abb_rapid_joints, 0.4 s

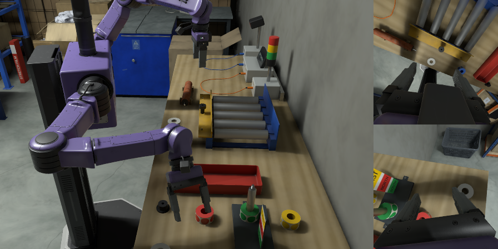R joints 91 117 88 123 -96 -105 -58, 323 -639 959, 10 -60 -79, -99 -16 -1, 79. L joints 150 -1 44 74 11 -100 73, 489 3 1151, 0 0 -100, 0 -100 0, 94. Torso joints 719. Base. Camera 180 -1274 1649, 17 83 -53, 98 -20 0
T_ROB_R: MoveAbsJ [90.7,116.7,87.7,122.7,-95.7,-105.2,-58.2], vmax, fine, tool0;
T_ROB_R: g_MoveTo 78.6;
T_ROB_L: MoveAbsJ [149.6,-0.7,43.8,74.1,10.5,-99.8,73.1], vmax, fine, tool0;
T_ROB_L: g_MoveTo 94.0;
Set_torso [718.8];
Set_base [0.0,0.0,0.0];

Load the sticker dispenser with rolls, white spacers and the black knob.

T_ROB_R: MoveAbsJ [88.2,129.5,78.5,124.0,-106.3,-94.5,-57.1], vmax, fine, tool0;
T_ROB_L: MoveAbsJ [149.5,-0.7,43.8,74.1,10.5,-99.8,73.1], vmax, fine, tool0;
Set_base [-0.1,0.0,0.0];
